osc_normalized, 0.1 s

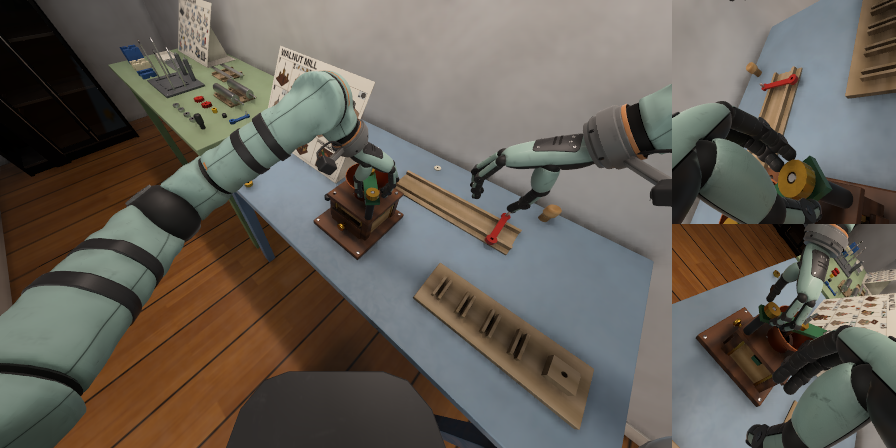R 405 -248 261, 1 -1 -100, 64 77 0, 38, tips 12 14 104, 18 64 105, 4 64 105. L 496 -78 183, 0 1 -100, -8 100 1, 36, tips 13 -15 104, 18 -63 106, 3 -64 105. Base. Head 0 43. Camera 167 -2 514, 60 0 -80, 0 -100 0

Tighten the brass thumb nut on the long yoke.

[-0.001, 0.002, 0.001, 0.000, 0.000, 0.000, 0.06, 0.000, 0.000, 0.000, 0.000, 0.000, 0.000, 0.000, 0.000, 0.000, 0.001, 0.001, -0.003, 0.004, 0.003, 0.287, 0.14, 0.000, 0.000, 0.000, 0.000, 0.000, 0.000, 0.000, 0.000, 0.000, 0.000, 0.000, 0.000, 0.000, 0.000]
